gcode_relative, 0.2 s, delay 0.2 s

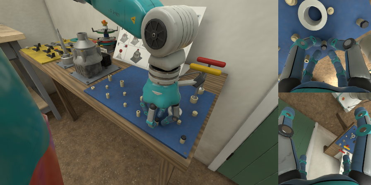R 383 -249 1301, 0 0 -100, 0 100 0, 126, tips 0 -73 123, 72 0 123, 0 72 123, -72 0 123. L 319 189 834, 1 0 -100, 25 -97 0, 23, tips 0 18 123, 18 0 123, 0 -18 123, -18 0 123. Base. Head 47 37. Camera 135 64 1089, 54 58 -61, 73 -68 0

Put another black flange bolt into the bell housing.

T2 G91 G1 X0.0 Y0.0 Z0.0 A0.0 B0.0 C0.0 S15.8
T2 M100 (thumb) 0.0 -6.8 0.0
T2 M100 (index) -6.6 0.0 0.0
T2 M100 (middle) 0.0 4.1 0.0
T2 M100 (ring) 6.3 0.0 0.1
